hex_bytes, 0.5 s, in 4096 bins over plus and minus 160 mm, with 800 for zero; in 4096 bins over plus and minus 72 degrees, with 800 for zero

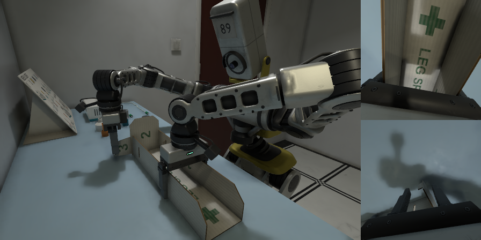R -212 287 570, 1 100 -1, -33 2 94, 54. L 8 331 426, -1 100 0, -86 -1 -51, 102. Base. Camera 344, 0 33 94, 100 0 0

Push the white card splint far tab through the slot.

7235DE7C37EF80F933815800800800800800800279800800800
